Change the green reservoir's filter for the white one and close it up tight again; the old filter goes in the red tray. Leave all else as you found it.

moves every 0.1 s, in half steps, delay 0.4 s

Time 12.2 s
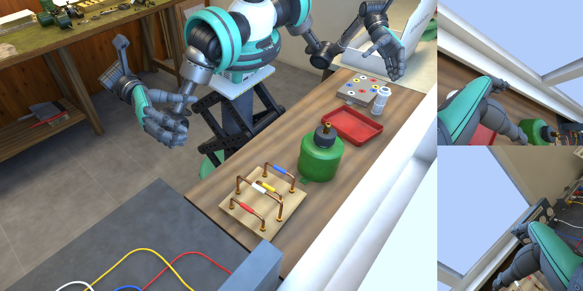C544 R477592367597522488489497401096t515488623i521606624m504606625r487607622l472604602e449655438 L616612448446533423418461541096t515512623i521394624m504394625r487393622l472396602e606654546

hold
B499498500
B498494500
B496487500
B494480500
B492473500
B490467500
B488462500
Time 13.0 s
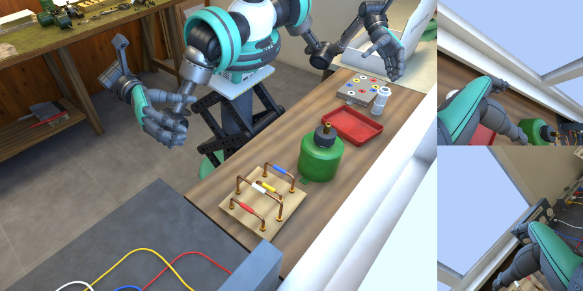C544 R477591367597522488489497401096t515488623i521606624m504606625r487607622l472604602e448655438 L616612447446533423418461541096t515512623i521394624m504394625r487393622l472396602e605654546

B486458500
B485454500
B484451500
B484448499
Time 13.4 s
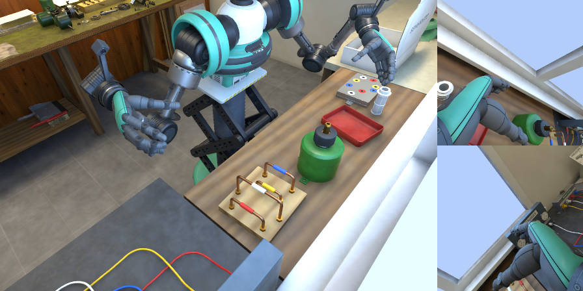C544 R466592361597522488489497401096t515488623i521606624m504606625r487607622l472604602e439655433 L605612441446533423418461541096t515512623i521394624m504394625r487393622l472396602e596654541

B483447499
B483447500
B483448500
B484449500
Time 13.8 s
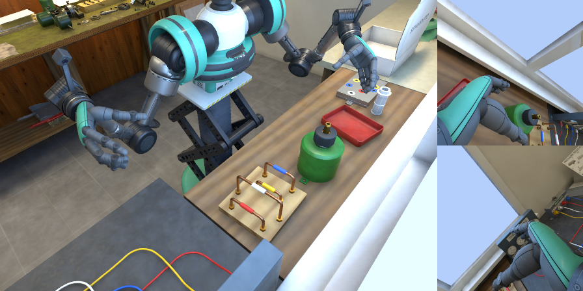C544 R449592352597522488489497401096t515488623i521606624m504606625r487607622l472604602e422655424 L588612432446533423418461541096t515512623i521394624m504394625r487393622l472396602e579654532

B485451500
B486454500
B487458500
B488463500
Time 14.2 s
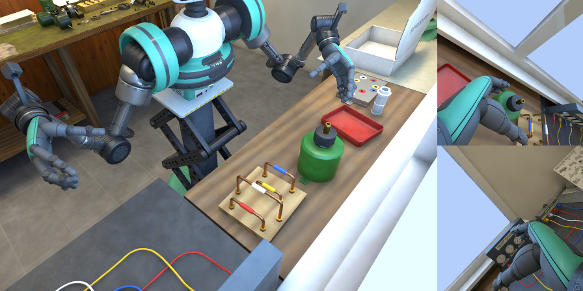C544 R429592341597522488489497401096t515488623i521606624m504606625r487607622l472604602e403655414 L568612421446533423418461541096t515512623i521394624m504394625r487393622l472396602e560654521

B490469500
B492475499
B494481499
B496488500
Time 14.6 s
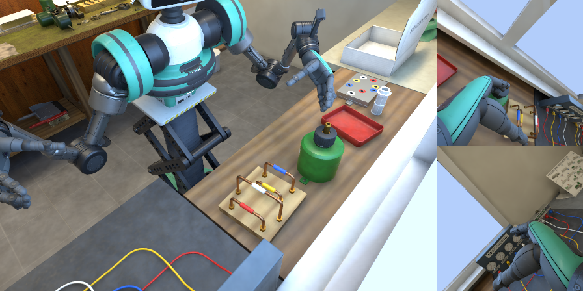C544 R412592332597522488489497401096t515488623i521606624m504606625r487607622l472604602e386655404 L551612412446533423418461541096t515512623i521394624m504394625r487393622l472396602e543654512

hold
hold
hold
hold
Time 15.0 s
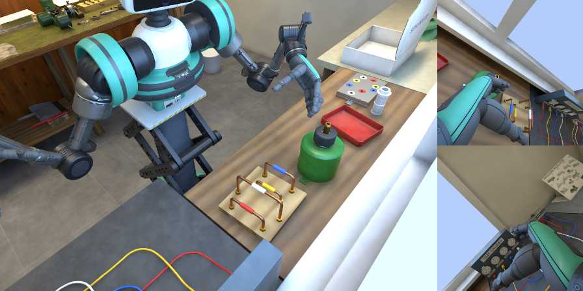C544 R403592327597522488488497401096t515488623i521606624m504606625r487607622l472604602e376655399 L542612407446533423418461541096t515512623i521394624m504394625r487393622l472396602e533654506

hold
hold
hold
Li501500500r500508501l500501501
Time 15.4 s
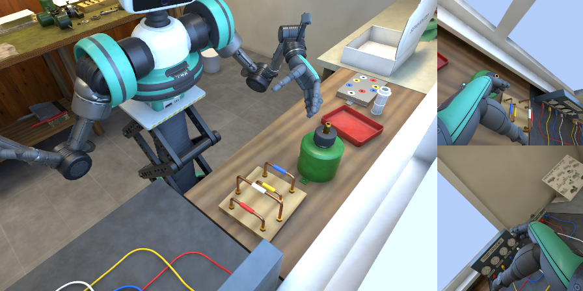C544 R403591327597522488489497401096t515488623i521606624m504606625r487607622l472604602e375655398 L543612407446533423418461541096t515512623i521394624m504394625r487393622l472396602e532654506

Li502500500m501500500r500538496l502520507
Lm502500500r502563471l505552498
Li502500500r502554450l507562471
Lr502526452l505541452
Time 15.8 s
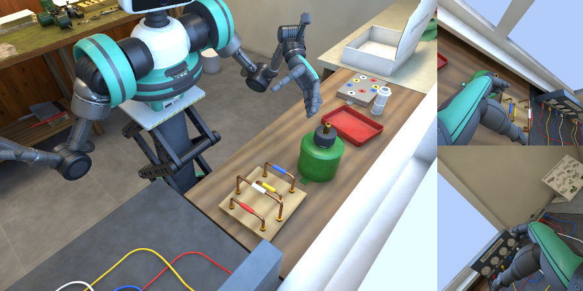C544 R403592327597522488489497401096t515488623i521606624m504606625r487607622l472604602e374655398 L542612407446533423418461541096t515512623i521394624m504394625r487393622l472396602e532654506

Lr501505473l502514462
Ll500500482
Lr500500497
Rm500499500
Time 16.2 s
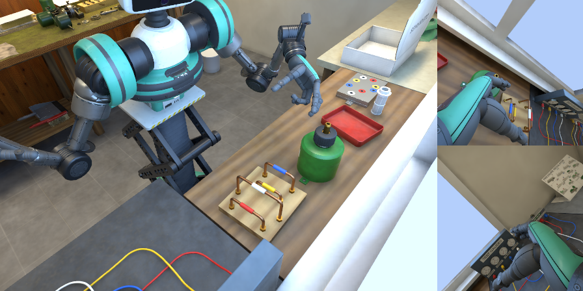C544 R403592327597522488489497401096t515488623i521606624m504606625r487607622l472604602e375655398 L542612407446533423418461541096t515512623i524395624m506394625r489459584l478457589e532654506

Ri498500500m500485500r500492501l500499501
Ri496500500m500453485r500462496l502480507
Ri495500500m501445465r502437471l505448498
Rm502458453r502447450l507438471
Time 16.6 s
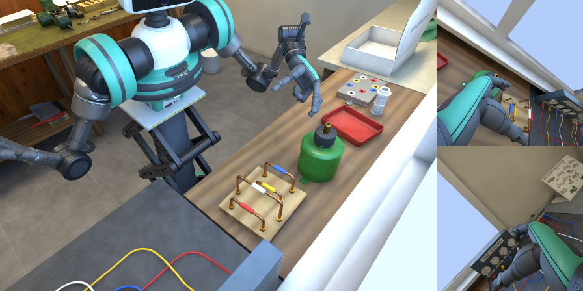C544 R403592327597522488489497401096t515488623i521606624m504606625r487607622l472604602e375655398 L542612407446533423418461541096t515512623i524395624m506394625r490460567l478462560e532654506

Ri498500500m502482464r502474451l505459452
Rr501495473l502486462
Rl500500482
hold
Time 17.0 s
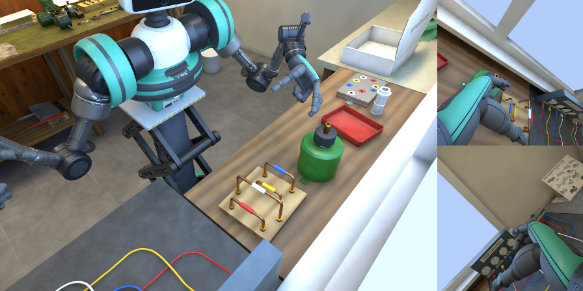C544 R403592327597522488489497401076t515488623i517605624m505553601r488553606l475565607e375655398 L542612407446533423418461541096t515512623i524395624m506394625r490460567l478461560e532654506

R510500503501498498500t500505501i500495501r500501498 L501498498500504497500t500495501i500508501m500506500
R526504506504494498500t500511501i500489501 L505498497499512492500t500489501i500514501m500511500
R553508514508488499500t500512501i500489501 L511498493498526483500t500489501m500512500
R582512519511482499500t500513500i500488500 L516496490497540475500t500494500i500504500m500505500
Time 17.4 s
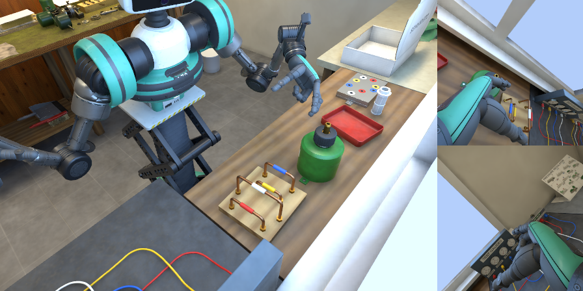C544 R403592327597522488489497401071t515488623i516605624m506543575r490540568l478538561e375655398 L542612407446533423418461541096t515512623i524395624m506394625r490460567l478461560e532654506

R602514526514478498500t500512500i500487500 L521494486495550468500t500495500i500501500m500505500
R614516527514476501500t500513500i500487500 L522494485493556464500t500492501i500504500r500500499l501499499
R620518529513474506500t500513500i500487500 L521494483493560464500t500498500i500501500m500502500
R621518531512474507500t500512500i500488500 L518492484493560461500m500501500
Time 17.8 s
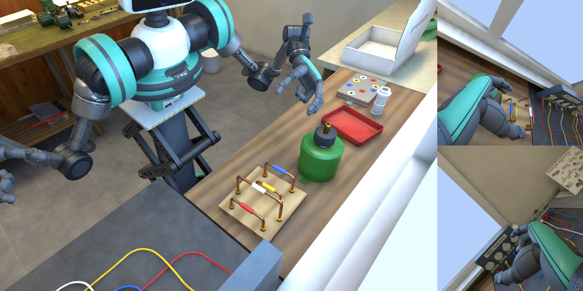C544 R410593329598521494494501400054t515499624i516594625m506543575r490541566l478538560e375655399 L543612406440537430420468551080t515501624i524408625m506405625r490460567l478461560e533653506

R621516531508476509500t500510500i500490500 L518492484493560461500
R620516529506478512500t500508500i500496500 L518492484493560461500
R621516531504478514500t500502500i500497500 L517492483496560461500
R621516531500480516500t500502500i499498500 L515492484494560459500
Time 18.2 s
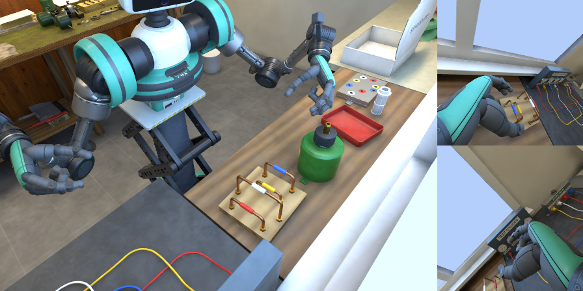C544 R433596335597523513511510401030t515515624i516577625m506543575r490541566l478538560e376656398 L547611404427551454441488580072t515496625i524410626m506408625r490460566l479461559e540646501

R621514531497482516500t500505499i500493499m500500499l501501499 L515492484493560461500
R621514531495484519500t500501500i500499500m500501500 L512494484493560461500
R623514532491486521500t500506499i500494499m500501499 L512494484494560459500
R623514532487488523500t500499500i500503500m500500501 L512494484494560459500e517416460
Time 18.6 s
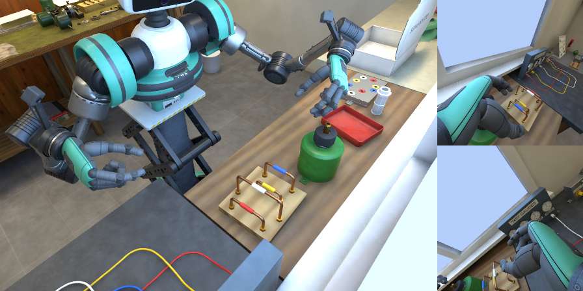C544 R457600342591529529525516405019t515523624i516570625m506543574r490541566l478538560e375652392 L550611402430569482478503598074t515498624i524409626m506409625r490460566l479461559e547636491

R620512532485490522500e534408412 L511492486494560462500e517412470
R613512529485494522500e570436423 L512494489493556464500e512414476
R611512528483496522500e608472438 L509494489493556464500e504422473
R616512528480496522500e636490452 L512494489492556463500e498424470
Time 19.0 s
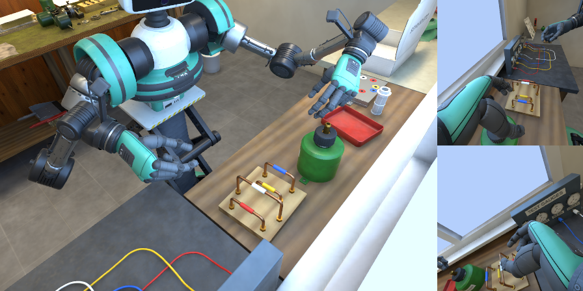C544 R481603349582542538534516407013t515527624i515566625m506544574r490541566l479539559e375641377 L554610400448585505521508597075t515498624i524409626m506409625r490460566l479461559e551623479

R620512532477496522500 L512494489493558461500e491430470
R615510533474498520500 L512496489493560461500e487436469
R599508530476500517500 L509496492493562461500e486446473
R574506523481502511500 L508498493493562461500e488454483
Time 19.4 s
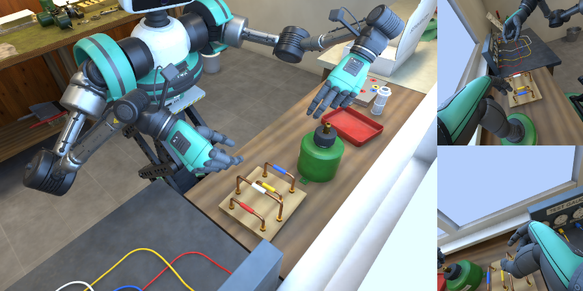C544 R504607355573558537537512408016t515525624i516569625m506543575r490541566l479539559e388628362 L557609397476596516559501581075t515498624i524409626m506409625r490460566l479461559e553605473

R546502513488502508500 L507506495495560465500e492462488
R522500505 L504520495495560478500e493476489
L501528498498554490500e493492489
L500528500500542497500e495500491
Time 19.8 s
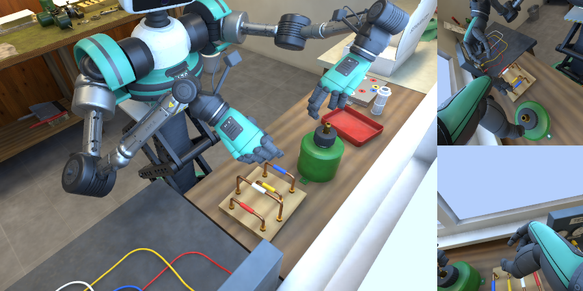C544 R525610361563572528538503408016t515525624i516570625m506543575r490541566l479539559e415626357 L561609395508599514585485551075t515498624i524409626m506409625r490460566l479461559e550593467

L502518501500526500500e497500495
L500510503500512500500
hold
hold
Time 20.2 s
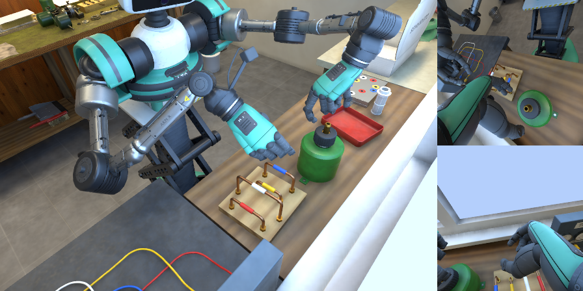C544 R529610362561575525537500407016t515525624i516570625m506543575r490541566l479539559e422624357 L562613394526597505595474516075t515498624i524409626m506409625r490460566l479461559e549588466

hold
L502510501500510500500
L503522502500522500500e499502502
L505540507500538500500e501500498
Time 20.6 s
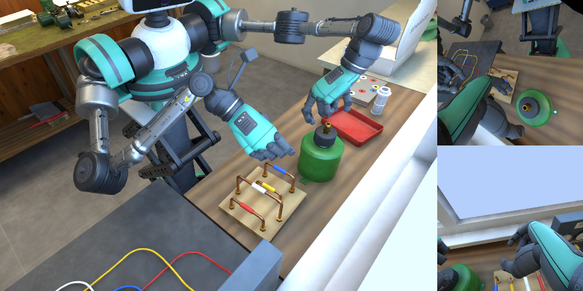C544 R529610362561575525537500407016t515525624i516570625m506543575r490541566l479539559e422624357 L562615394526596502596474508075t515498624i524409626m506409625r490460566l479461559e548588465

L507548511500550500500e502502501
L508554512500556500500e501508498
L507552511500556500500e501510496
L507540508500546500500e500504497
L503528505500532500500e500498500
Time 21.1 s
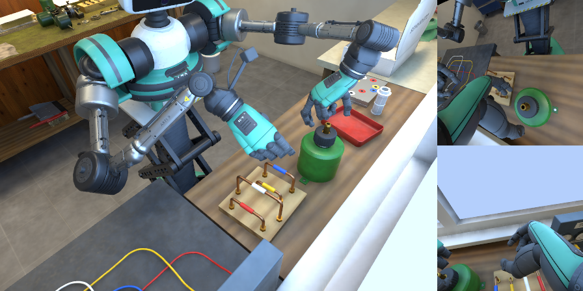C544 R529610362561575525537500407016t515525624i516570625m506543575r490541566l479539559e422624357 L563619395526596499596474494075t515498624i524409626m506409625r490460566l479461559e548588465

L503522502500516500500e500500500
L502524504e503506502
L500524503
L502522501
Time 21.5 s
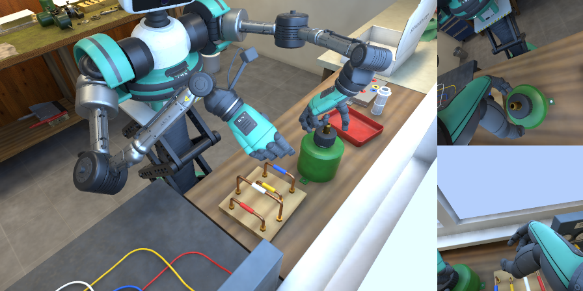C544 R529610362561575525537500407016t515525624i516570625m506543575r490541566l479539559e422624357 L564629396524597489588474460075t515498624i524409626m506409625r490460566l479461559e549590465

L500514500
hold
hold
hold
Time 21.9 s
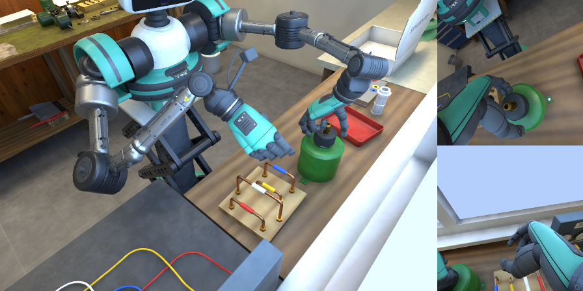C544 R529610362561575525537500407016t515525624i516570625m506543575r490541566l479539559e422624357 L565634397523597488585474454075t515498624i524409626m506409625r490460566l479461559e549590466

hold
Lt500497500i500502500m500503500
Lt500491500i500508500m500508500
Lt500487500i500511500m500512500
Lt500488500i500511500m501511500
Lt500495500i500502500m500502500
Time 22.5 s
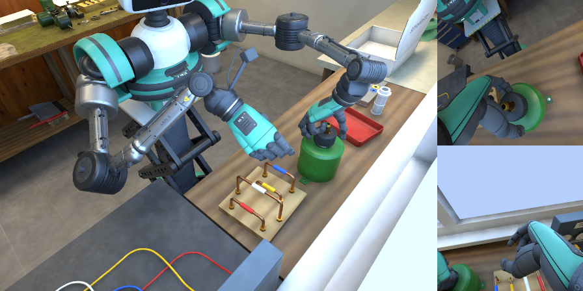C544 R529610362561575525537500407016t515525624i516570625m506543575r490541566l479539559e422624358 L565636397523597488585474454074t515498624i524409626m506409625r490460566l479461559e549591466

Lt501480497i499509499m500508498r500499498l500500498
Lt503462491i498518498m499516495r500500497
Lt504456486i498522496m500521493l501500497
L497498500500498500500t504458487m500520494r500500497
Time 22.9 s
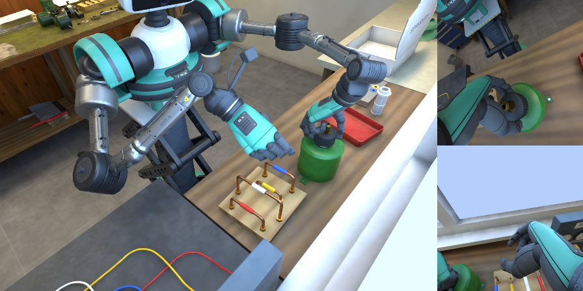C544 R529610362561575525537500407016t515525624i516570625m506543575r490541566l479539559e422624357 L565636397523597488585474454056t515489624i524417626m506418626r490460566l479461559e549591466

L497498500500478500500t505457486i498525495m500523494r500500497l501499498
L498498499498452499500t505460488i497523496m500521494l500500498
L498498496498418499500t506466491i497519497m499518496r500500497l500500498
L498498493498392499500t509472494i497515498m499515497l500500498e525506546
L499498492498378499500t509478496i497512499m499512498r500499497l500499498
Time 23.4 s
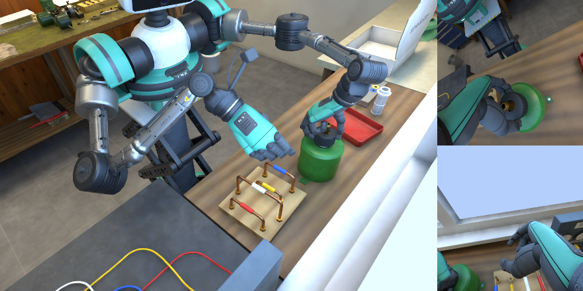C544 R529610362561575525537500407016t515525624i516570625m506543575r490541566l479539559e422624357 L565636397523597488585474454052t514486624i524418625m506419625r490460563l479460556e549591465

L499498494498376499500t506482497i498510499m499509498l500499498
L502498497498376499500t502483498i498508499m500507499r500499498l500499498e526498567
L501498498498376499500i499509499r500499499
L501496498498378499500t501475496i499511499m500509498l500499499
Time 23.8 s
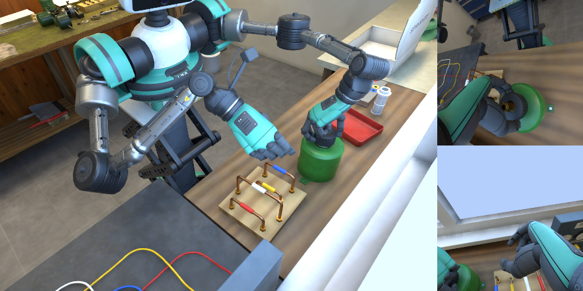C544 R530610362561575525537500407016t515525624i516570625m506543575r490541566l479539559e422624357 L565636397526597501597474499053t513487624i525419625m506419625r490460559l479460554e552593470

R497500500 L502496497497378500500t502469493i499514498m500512497r500498499e512482556
L502496497498378499500t504466492i498516498m500514497
L501496498498378499500t504466492
L500496497500378500500t504467493e499472514
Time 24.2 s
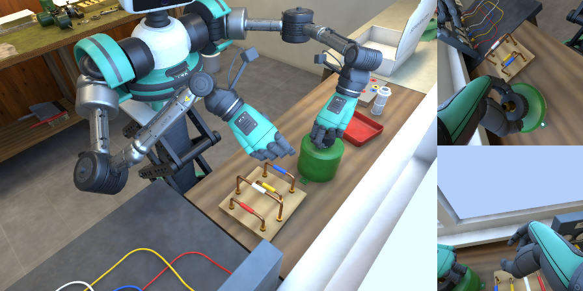C544 R530610362561575525537500407016t515525624i516570625m506543575r490541566l479539559e422624357 L566636397517596520564473572054t517488624i524419625m506420625r490459557l478459551e557593483

L500496497500378500500t504469493i499515498m500513497
L501496498501378498500t505471494i499514498m501512497
L500496497501378498500t505473495i499512499m501511498
L500496497501376498500t505475496i499511499m501510498e487476462
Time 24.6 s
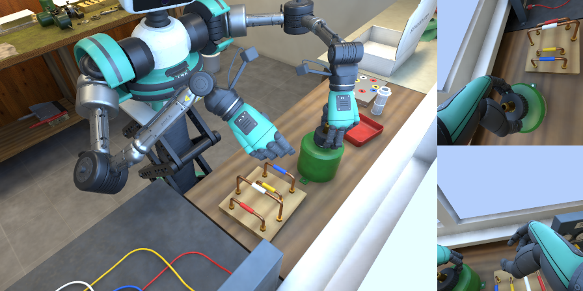C544 R530610362561575525537500407016t515525624i516570625m506543575r490541566l479539559e422624357 L566636397497597526489474596053t515488624i524419625m505421625r490457556l478458551e559589491

L498496499500376500500t506476496i499510499m500509498
L498496499500378500500t507477497
L498498499502378501500e481492441
L498498499502378501500t507475496i499512499m501511498
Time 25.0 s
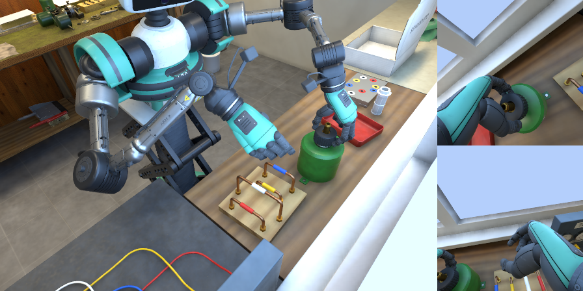C544 R529610362561575525537500407016t515525624i516570625m506543575r490541566l479539559e422624358 L566636397479597515422474556053t513488624i524419625m506420625r490457556l478458551e558585490

L497498498502376501500t507473495i499513498m501512497
L497498498502376501500t508471494i499514498m501514497e472490442
L495498496502382501500t508470494i498516498e466468447
L497498498500402500500t507469493i498517498m500516497e468458457
